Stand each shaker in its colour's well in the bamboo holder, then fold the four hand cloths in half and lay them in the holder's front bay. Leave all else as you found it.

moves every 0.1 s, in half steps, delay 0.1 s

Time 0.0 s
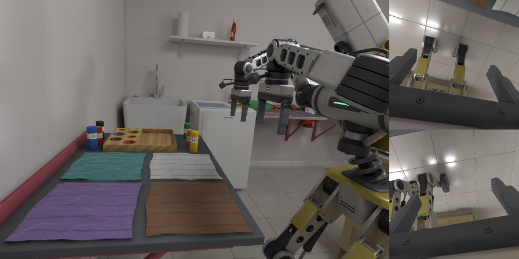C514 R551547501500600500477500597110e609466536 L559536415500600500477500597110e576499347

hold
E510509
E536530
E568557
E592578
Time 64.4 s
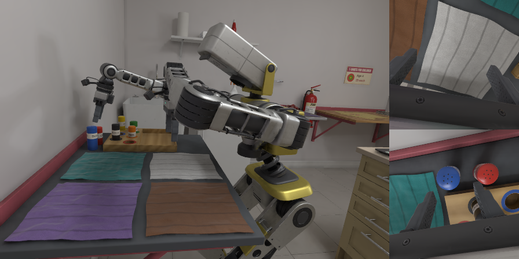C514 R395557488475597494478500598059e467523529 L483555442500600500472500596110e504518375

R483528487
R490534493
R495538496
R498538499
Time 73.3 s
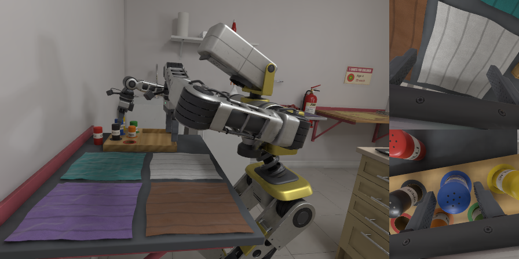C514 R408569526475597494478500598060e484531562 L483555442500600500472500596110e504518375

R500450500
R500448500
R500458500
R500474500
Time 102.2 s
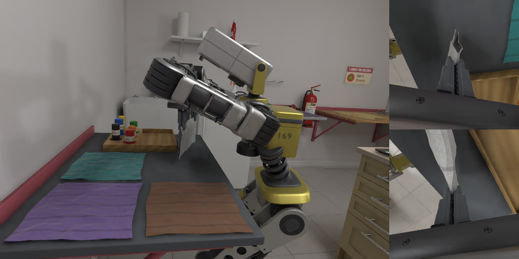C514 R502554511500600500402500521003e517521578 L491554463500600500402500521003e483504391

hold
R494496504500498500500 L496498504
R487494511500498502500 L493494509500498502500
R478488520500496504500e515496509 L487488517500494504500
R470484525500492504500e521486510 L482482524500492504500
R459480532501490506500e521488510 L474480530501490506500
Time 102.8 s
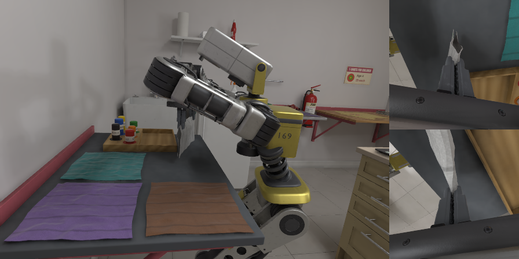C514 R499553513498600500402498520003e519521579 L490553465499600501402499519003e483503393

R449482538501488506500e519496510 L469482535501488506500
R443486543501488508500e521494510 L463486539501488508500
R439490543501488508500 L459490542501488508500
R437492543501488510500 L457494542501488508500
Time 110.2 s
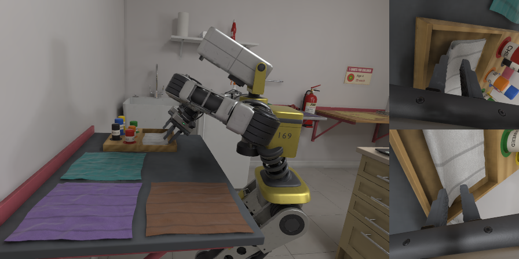C514 R464579555439578490423438487020e562533592 L472579506439579490422438487020e489513445

R512474501501500490506 L512472503501500490506
R504466502502500482500 L506464501502500482500
R498458500504500476507 L498458500504500476505
R494454499506500471500 L494454499506500471500
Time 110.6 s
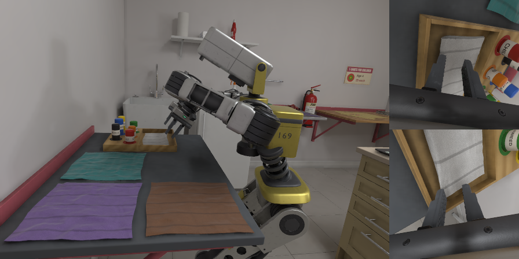C514 R465571555449586491416448486031e557533592 L473571507449586492415449486032e488510442

R494452499505500469509 L494452499505500469508
R488450497505500467500 L488450497505500467500
R482450498505500467504 L482452496505500467505
R484460495506500473500e424480478 L482460498504500474500
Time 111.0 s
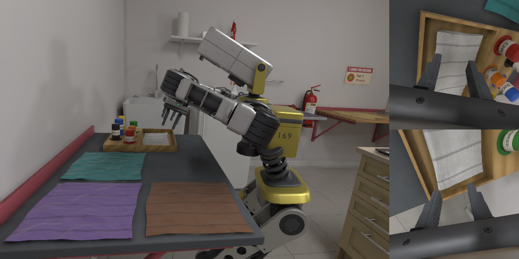C514 R463562555468594494407467484044e544533591 L472562506468595495407468484045e486509437

R488472497504500480500e448480482 L486472497502500482500
R494484501 L494486501501500490500
hold
R500500500
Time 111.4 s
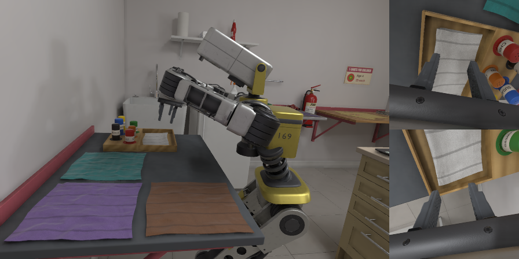C514 R461557554479598496404479484044e532529587 L469557506480598496403480484045e485510436

R500502500500500500500 L500500500
R500502498 L500500498
R499500490 L499500490
R500500478502500498500 L500498478
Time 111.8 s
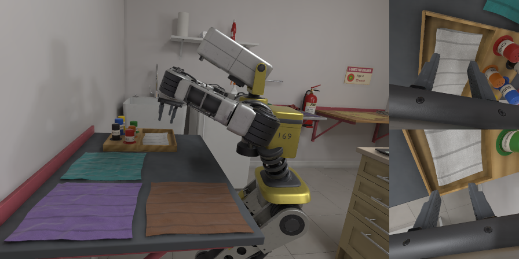C514 R461557554479598496404479484044e532529587 L469557506480598496403480484045e485510436

R501498460502500496500 L499498460502500496500
R499498444501500494500 L499498444501500494500
R498498428501502494500 L498498428501500494500
R499498418501502494500 L499498418501500492500
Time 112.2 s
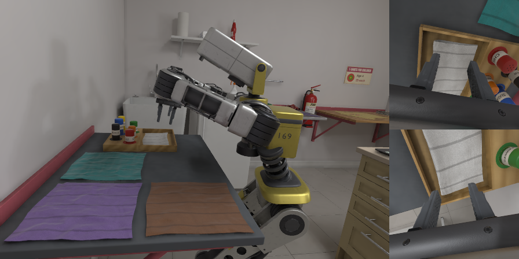C514 R461557544483598497403483484044e527528585 L469557496482598497403482484045e482510428

R501496414499500492500 L499498414499500492500
R499496414499500492500 L499498414499502492500
R497498416501500494500e444484457 L495498414501502492500
R495500416501500494500e446482452 L491498414501500492500
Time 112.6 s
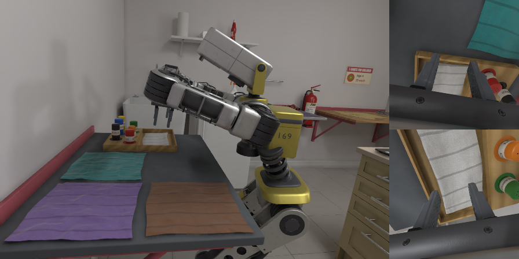C514 R461556526488599498402488484044e515527578 L469556478488599498402488485045e479511409

R487502417501502492500e447478448 L485500417499500492500
R479504419499502492500e449474442 L479504419499502494500
R471506422499500494500e453476440 L471506422499502494500
R466506425500500496500 L465508423499500494500
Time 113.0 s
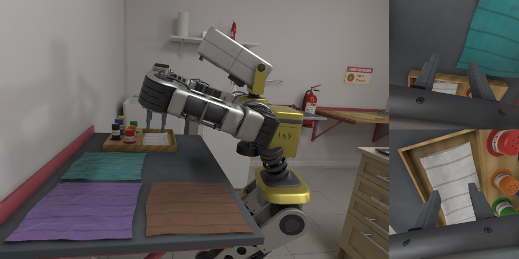C514 R456557506494600499401494485044e501521563 L464557458493600499401493485045e480514388

R464508425502502496500 L462508425499500494500
R464510425502502496500 L460508425501500494500
R462510427500500496500 L460508425501502494500
R460510429500500496500 L458510429500502496500
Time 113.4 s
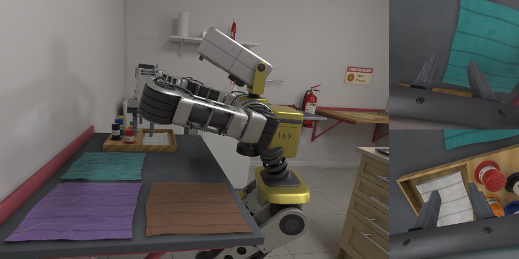C514 R450558492497600500401497486044e493520551 L457558443497600500401498486045e482517379

R457514437500502496500 L455516438
R453520448 L451522448500500498500
R449528462500500500500 L448528460
R443534471 L443532469
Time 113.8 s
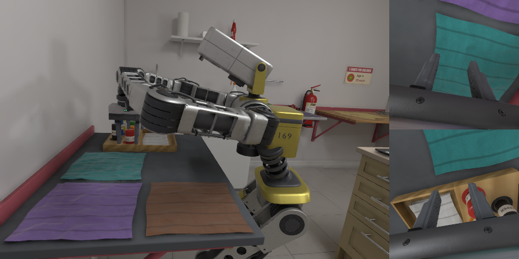C514 R439563478500600500401500486044e486522531 L445563430500600500401500486045e485522371

R442536475 L442536475
R442536477 L442536479500500500500
R448538480 L448538480
R457540486 L459538485
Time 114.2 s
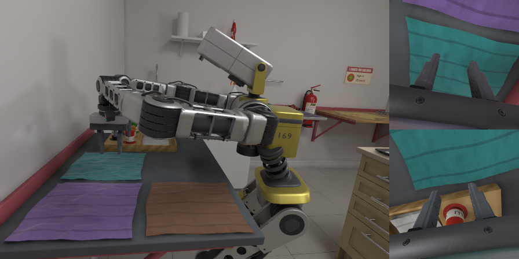C514 R427571473500600500401500486044e485525515 L433571425500600500401501486045e483526374

R469540491 L471540490
R479540494 L481540494
R490538497 L492538497
R496532498 L498532498
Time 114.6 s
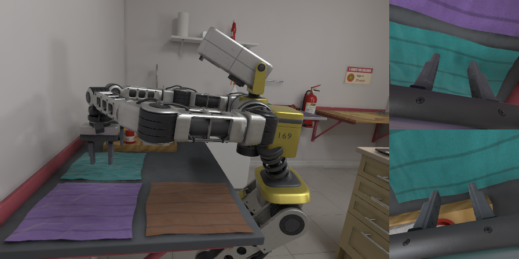C514 R422579472500600500401500486044e485529506 L429579423500600500401500486045e482529375

R500522500 L500524500
R500514500 L500514500
L500506500
R500502500
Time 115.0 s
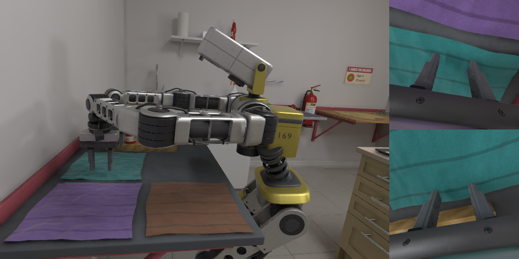C514 R422583472500600500401500486044e485531507 L429583423500600500401500486045e482531375

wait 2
R500504500 L500504500
R502510500 L502508500
R502516500 L504516500
R502518500 L504518500
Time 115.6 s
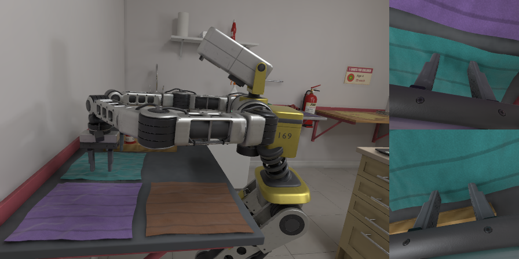C514 R422584472500600500401500486044e485532507 L429584423500600500401500486045e482531375

R502518500500498500500 L504518500500498500500
R502516500 L502516500
R500512500 L502512500
R500510500 L500510500
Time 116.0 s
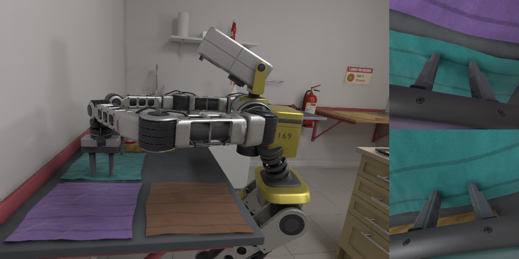C514 R422588471500600500401500485044e485534508 L429588423500600500401500485045e483533374

R500506500 L500508500
R500504500
hold
hold
R500502500500500500495 L500502500500500500495
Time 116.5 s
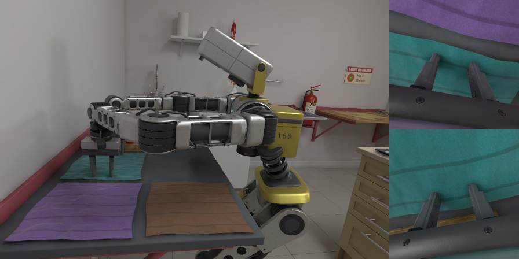C514 R422589471500600500401500485044e485535508 L429589423500600500401500485045e483534374

hold
hold
hold
R500502500500500500495 L500502500500500500495
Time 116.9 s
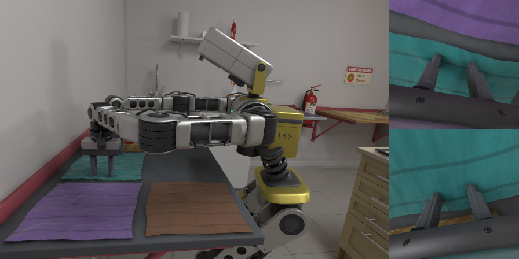C514 R422589471500600500401500485039e485535508 L430589423500600500401500485040e483534374

hold
hold
hold
R500502500500500500495 L500502500500500500494
hold
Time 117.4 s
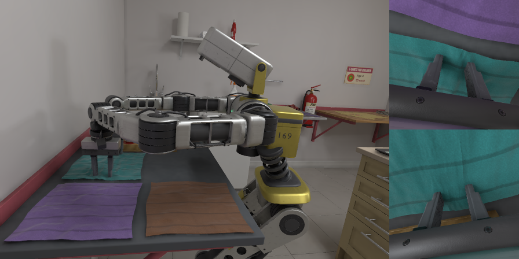C514 R423589471500600500401500485035e485535509 L430589423500600500401500485035e483534374

hold
R498502500
R498502500500500500494 L500500500500500500495
hold
hold
